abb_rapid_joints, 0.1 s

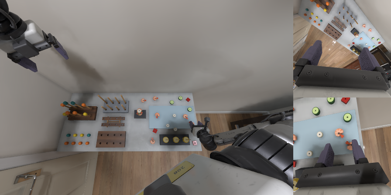R joints -31 63 -56 120 -43 -72 -53, 119 -383 136, 59 -33 -74, -50 -87 0, 47. L joints 107 26 -92 79 -76 98 -127, 593 134 637, 0 0 -100, 0 -100 0, 94. Torso joints 742. Base. Head -30 69. Camera 208 -28 925, 31 -18 -93, -50 -86 0
T_ROB_R: MoveAbsJ [-30.6,63.3,-56.4,119.9,-43.1,-72.1,-53.4], vmax, fine, tool0;
T_ROB_R: g_MoveTo 47.4;
T_ROB_L: MoveAbsJ [106.6,26.3,-92.3,78.8,-76.3,97.8,-126.9], vmax, fine, tool0;
T_ROB_L: g_MoveTo 94.0;
Set_torso [741.8];
Set_base [0.0,0.0,0.0];
Set_head [-30.1,68.7];

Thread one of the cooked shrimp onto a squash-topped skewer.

T_ROB_R: MoveAbsJ [-29.4,61.7,-56.2,110.8,-44.4,-65.8,-49.1], vmax, fine, tool0;
Set_base [-0.2,0.1,0.0];
